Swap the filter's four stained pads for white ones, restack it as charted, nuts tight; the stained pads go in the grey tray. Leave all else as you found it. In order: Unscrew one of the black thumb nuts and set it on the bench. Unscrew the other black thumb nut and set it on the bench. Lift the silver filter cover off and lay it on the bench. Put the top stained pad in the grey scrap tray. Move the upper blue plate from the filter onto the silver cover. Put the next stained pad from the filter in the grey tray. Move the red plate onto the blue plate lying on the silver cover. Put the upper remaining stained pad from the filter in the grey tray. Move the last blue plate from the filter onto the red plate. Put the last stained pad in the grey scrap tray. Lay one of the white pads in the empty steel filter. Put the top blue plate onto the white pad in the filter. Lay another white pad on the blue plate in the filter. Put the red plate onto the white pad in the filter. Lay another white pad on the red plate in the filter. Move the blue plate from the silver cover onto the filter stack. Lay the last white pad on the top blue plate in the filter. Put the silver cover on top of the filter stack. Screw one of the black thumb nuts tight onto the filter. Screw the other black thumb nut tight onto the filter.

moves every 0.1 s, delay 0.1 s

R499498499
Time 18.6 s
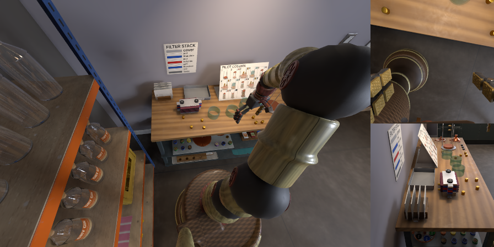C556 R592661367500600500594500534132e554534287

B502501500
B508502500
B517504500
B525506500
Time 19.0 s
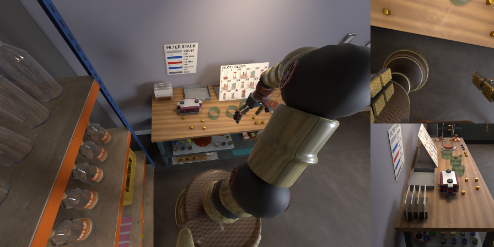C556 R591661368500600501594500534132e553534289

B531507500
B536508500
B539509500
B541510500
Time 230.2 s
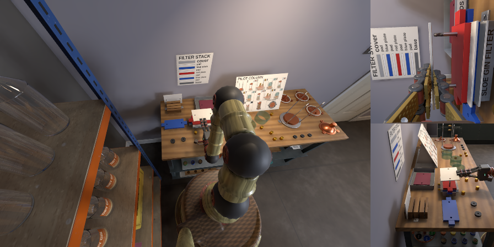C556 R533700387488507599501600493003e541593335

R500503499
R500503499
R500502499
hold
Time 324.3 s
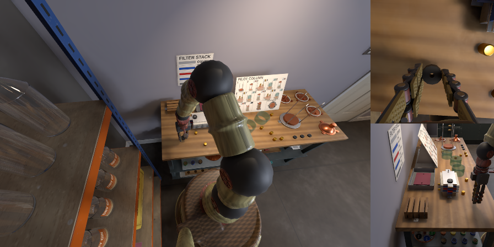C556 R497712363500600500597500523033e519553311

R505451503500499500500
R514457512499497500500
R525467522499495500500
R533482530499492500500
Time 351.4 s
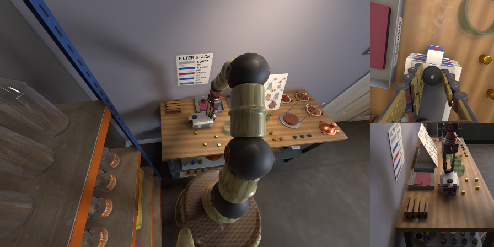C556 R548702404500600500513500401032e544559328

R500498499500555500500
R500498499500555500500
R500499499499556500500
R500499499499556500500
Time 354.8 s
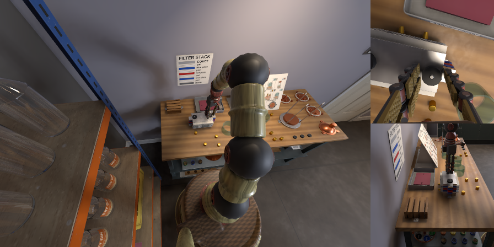C556 R548702404500600500583500555043e544559328

R499498499500444500500
R500499499500444500500
R500499499500445500500
R500498499500445501500
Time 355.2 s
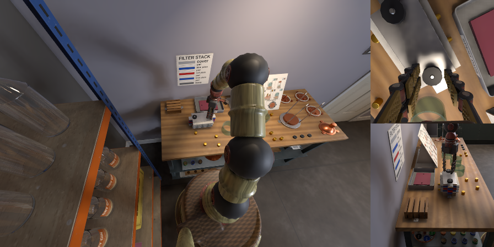C556 R548702404500600500514500599043e544559328

R499498499501445501500
R500498499501445501500
R500498498500445500500
R500498499500445500500
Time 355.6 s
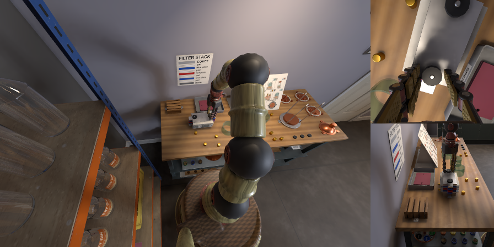C556 R548702404499600500437500577043e544559328

R499498499501448500500
R499498499501468500500
R499498498500489500500
hold
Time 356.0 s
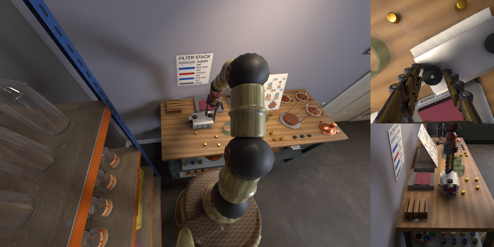C556 R548702404500600500404500528043e544559328

R500498499500500500479
hold
hold
hold
hold
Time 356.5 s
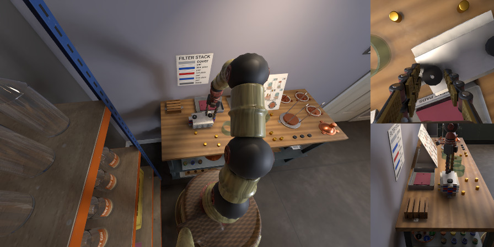C556 R548702404500600500404500528038e544559328

hold
hold
hold
R500498498500504500500
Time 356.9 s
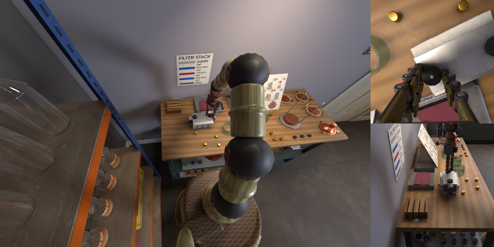C556 R548702404500600500404500528033e545559328

R500498498500523500500
R500498498500544499500
R500498498500553499500
R500498498500555499500
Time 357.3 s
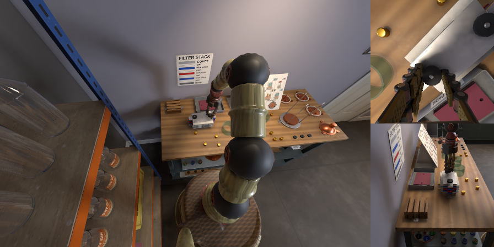C556 R548702404499600500432499574033e544559327

R500498498499555500500
R500498498499555500500
R500498498499556499500
R500498498499556499500
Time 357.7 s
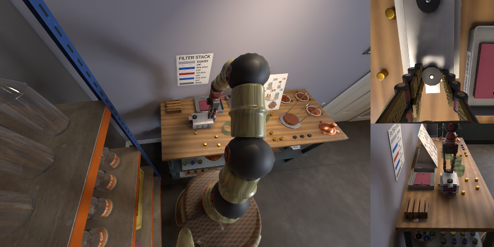C556 R548702404500600501509499600033e544559327

R500498498499555500500
R500498498499555500500
R499498498499556500500
R499498498499556500500
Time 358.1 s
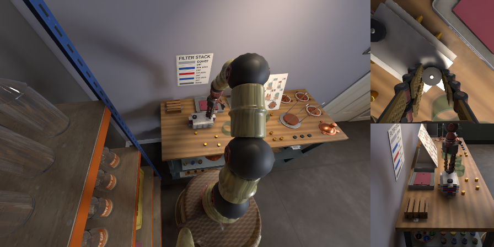C556 R548702404500600501580500560033e544559327

R499498498499555500500
R499498499499555500500
R499498499499555500500
R499498499500556500500
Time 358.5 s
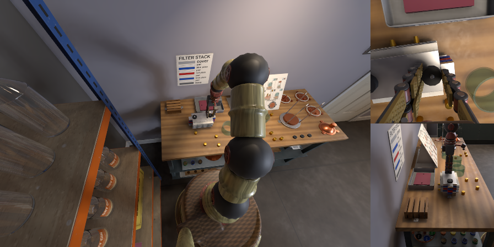C556 R548702404500600500598500482033e544559328

R499498499500556500500
R499498499500555500500
R499498499500555500500
R499498499500555499500
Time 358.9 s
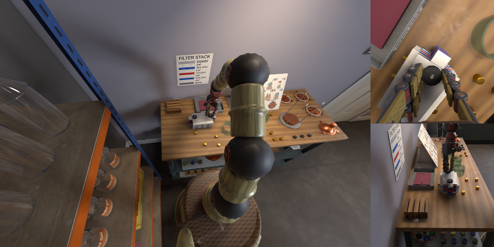C556 R548702404499600500552500415033e544559328

R500498499500555499500
R500498499500556499500
R500498499500556500500
R500498499499555500500
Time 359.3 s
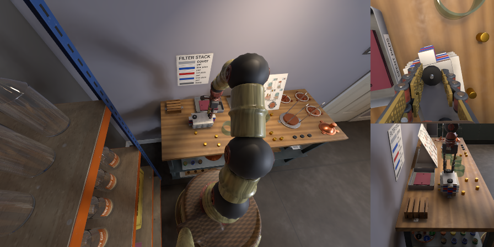C556 R548702404500600501472500404033e545559328

R500498499499555500500
R500498499499555500500
R500498499499556500500
R500498499499552500510
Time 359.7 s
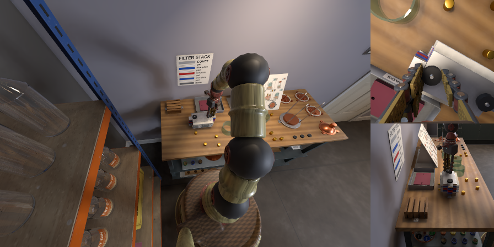C556 R548702404500600501410500456033e545559328

R500498499499532500500
R501498499499511500500
R501498499500502500500
hold
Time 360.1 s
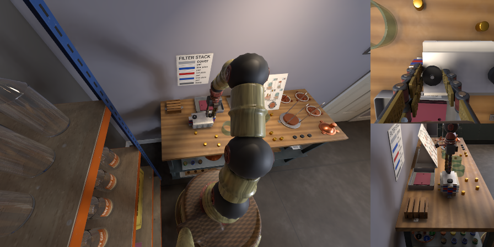C556 R548702404500600500401500484043e544559328

R499498498
hold
hold
hold
R499498499500477500500
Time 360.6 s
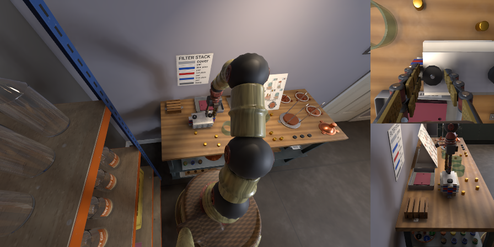C556 R548702404500600500401500484043e544559328

R499498498500453500500
R500498498500445500500
R500499499500445500500
R500499499500445501500
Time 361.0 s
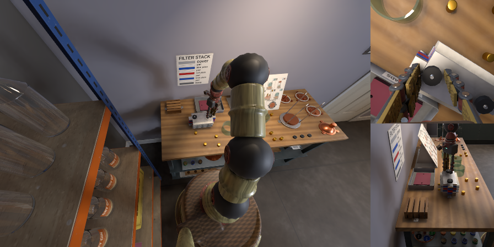C556 R548702404500600500439500421043e544559328

R499498499500445501500
R500498499501445500500
R500498499501444500500
R499498498500444500500
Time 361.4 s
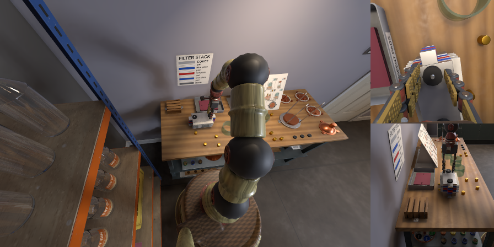C556 R548702404500600500518500402043e544559328

R499498499500445500500
R500498499500445500500
R500498499500445500500
R500498499500445501500
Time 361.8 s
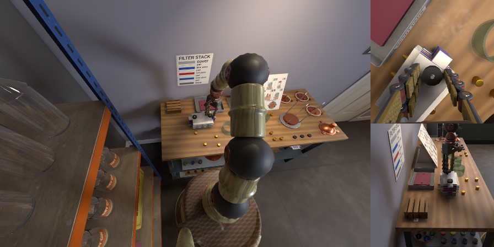C556 R548702404500600500585500447043e544559328

R500498499500444501500
R500499498500444500500
R499499498501445500500
R499498499501445500500
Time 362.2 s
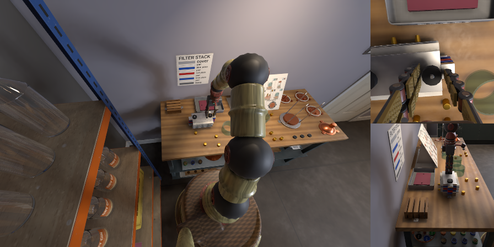C556 R548703404500600500596500528043e544559328

R500498499500445500500
R500498499500445500500
R500498499500444500500
R499498499500444500500
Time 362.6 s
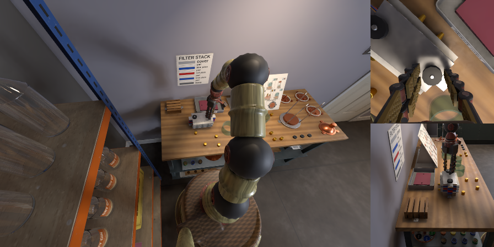C556 R548702404500600500544500590043e544559328

R499498499500445501500
R499498499501445501500
R500499499501449500500
R500499498500468500500
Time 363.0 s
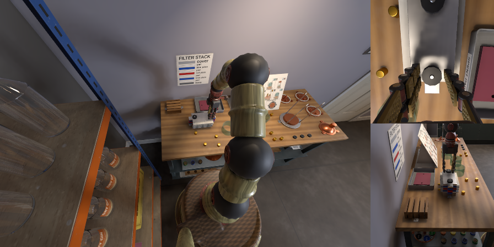C556 R548702404500600500465500594043e544559328

R500498498500488500500
hold
R499498499500500500479
hold
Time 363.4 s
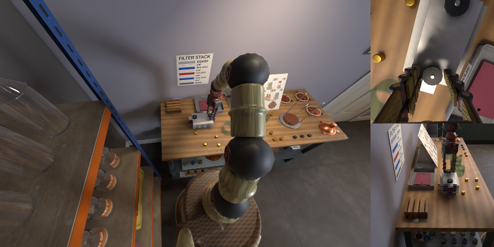C556 R548702404500600500455500589043e544559328

hold
hold
hold
hold
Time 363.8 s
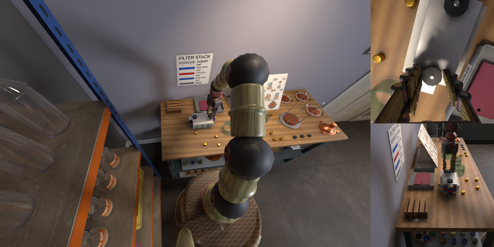C556 R548702404500600500455500589034e544559328

hold
hold
hold
hold
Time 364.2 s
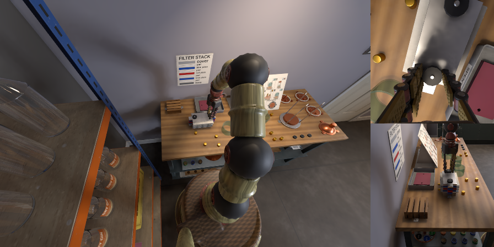C556 R548702404500600500455500589033e544559328

R500498499500504500500
R500498499500523500500
R500498499500544500500
R500498499500553499500
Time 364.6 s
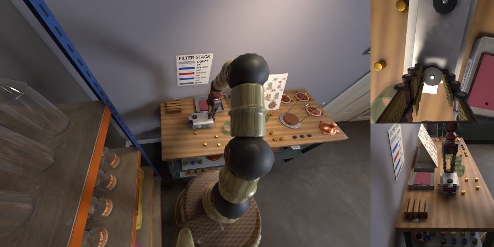C556 R548702404499600500488500599033e545559328

R500498499500555499500
R500498499500555500500
R500498498500555500500
R500498498500555499500
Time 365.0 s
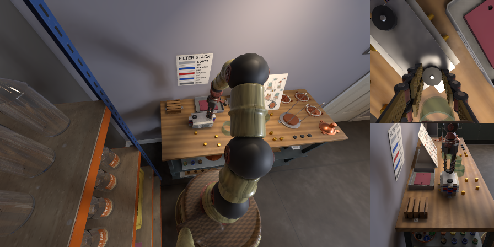C556 R548702404499600500564500576033e545559328

R500498498500555499500
R500498498500555499500
R500498498500555499500
R500498498500555499500
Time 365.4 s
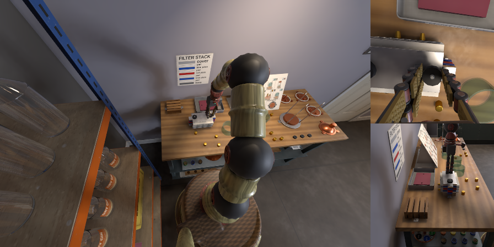C556 R548702404499600500600501504033e545559328

R500498499499555499500
R500498499499555499500
R500498499499555499500
R499498499499555499500
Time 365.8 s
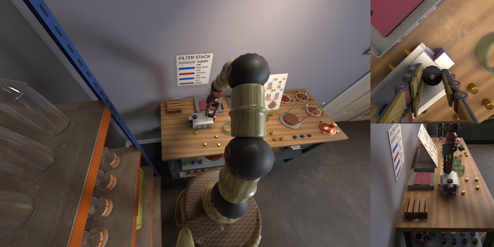C556 R548703404499600501570501429033e545559328

R499498499499552499500
R499498499499542499500
R500498499499531499500
R500497499499526500500
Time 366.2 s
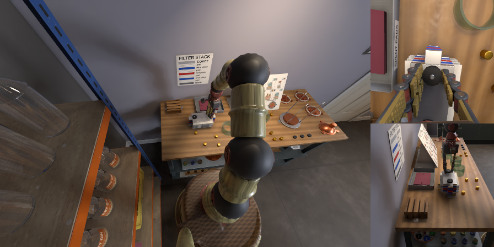C556 R548703404500600501514501401033e544559328

R500497499499525500500
R500497499499525500500
R500497499499526500500
R500497499499526500500
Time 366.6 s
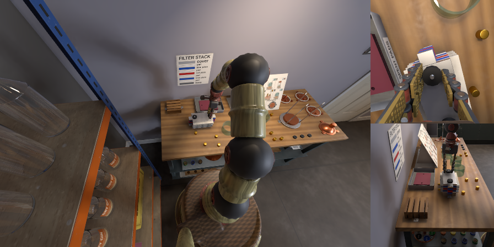C556 R548703404500600501477501403033e544559328

R500497499499525500500
R500497499499525500500
R500497499499526500500
R499497499500527500500
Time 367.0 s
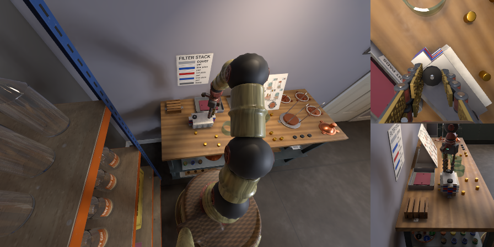C556 R548703404500600500443500418033e544559328

R499497500501527500500
R499497500501526500500
R499497500500526500500
R500497500500527500500
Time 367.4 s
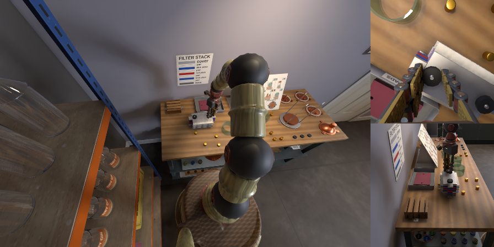C556 R548703404500600500417500444033e544559328

R500497500500527500500
R501497499501527499500
R501497498500525499500
R501497497500516500500
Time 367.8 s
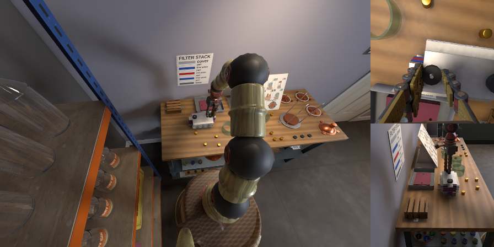C556 R548703404499600500402500478033e545559328

hold
hold
R500498498500500500500
hold
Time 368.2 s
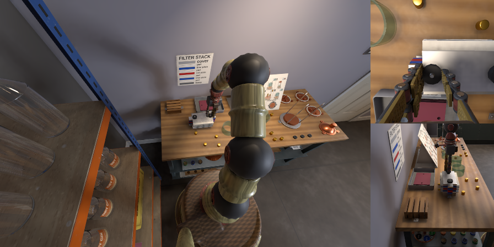C556 R548703404499600501401499483032e545559327

hold
hold
R500498499
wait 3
R500498499500500500511
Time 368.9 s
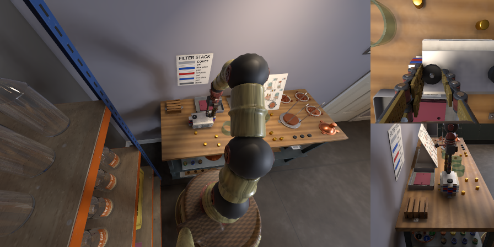C556 R548703405499600501401499483032e545559328

hold
hold
hold
hold
R499499498
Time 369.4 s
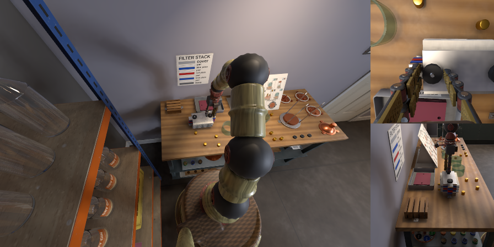C556 R548703405499600501401499483043e545559328

hold
R500498498499486499500
R500497497499464499500
R500497497500450500500
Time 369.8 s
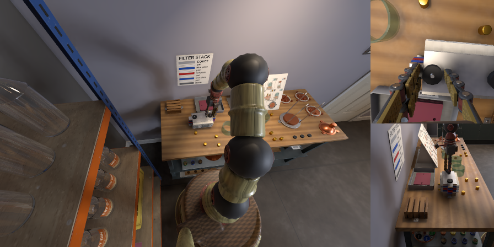C556 R548703404500600500409500459043e544560328

R500497497500445501500
R500498498500445500500
R500498499501445500500
R499498499500445501500
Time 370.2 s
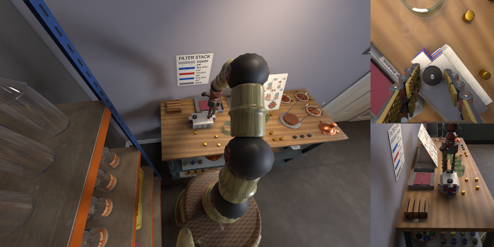C556 R548702404500600500468500405043e544559328

R499498499500445501500
R500499499500444500500
R500499498501444500500
R499498498501445500500
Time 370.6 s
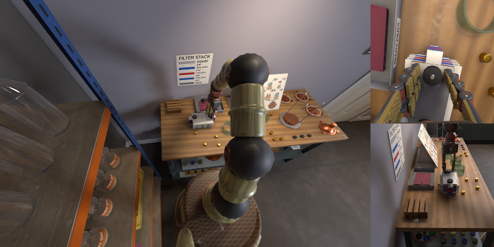C556 R548703404500600500549500413043e544559328

R500498499500445500500
R500498499500459500500
R500498499500482500500
R500498499500496500500
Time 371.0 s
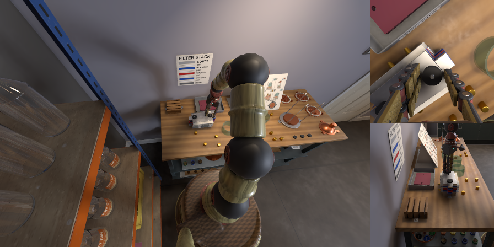C556 R548702404500600500589500454043e544559328

R499498499500500500479
hold
hold
hold
hold
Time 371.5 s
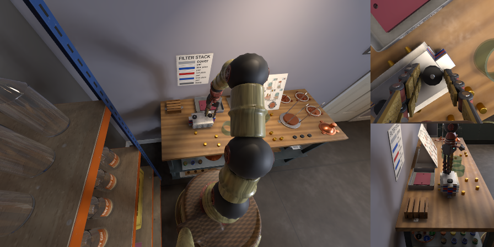C556 R548702404500600500589500454039e544559328

hold
hold
hold
hold
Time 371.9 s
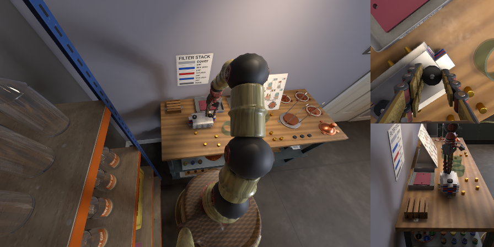C556 R548702404500600500589500454034e544559328

R500498499500512500500
R500498499500532500500
R500498500500545500500
R501498501501549500500
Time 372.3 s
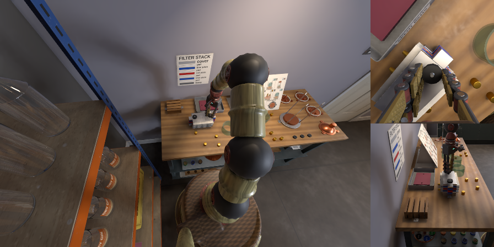C556 R548702404500600499566500425032e545559329

R501499499500485500500
hold
hold
hold
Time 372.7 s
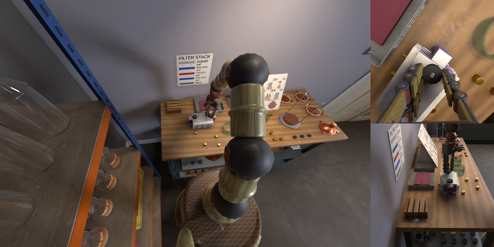C556 R548702404499600499574500432032e544559328

hold
R500499499500498500520
hold
hold
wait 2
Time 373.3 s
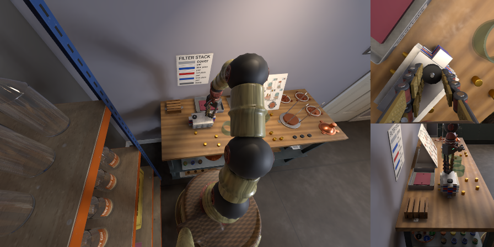C556 R548702404500600499574500433034e544559328

hold
hold
hold
hold
